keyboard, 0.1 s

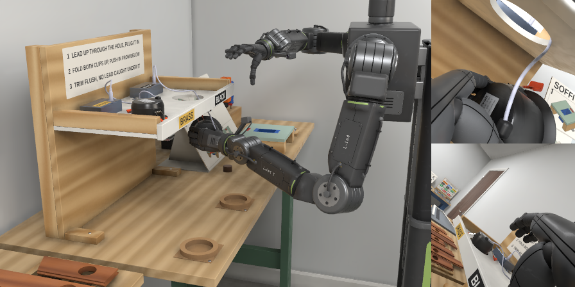R 75 225 1496, -44 73 -52, -46 -68 -57, 81, tips 12 -24 96, 18 103 95, 3 102 98, -11 101 95, -24 98 77. L -29 412 1532, -10 13 99, 98 17 8, 75, tips 12 2 104, 18 -88 104, 3 -85 106, -11 -81 103, -23 -83 88. Base. Camera 588, 0 28 96, 100 1 0

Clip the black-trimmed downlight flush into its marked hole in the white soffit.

R> d2 f16 k2 e1 j3 thumb 0 1 1 index 0 -4 2 middle 0 -4 2 ring 0 -4 2 little 0 -4 3 L> x15
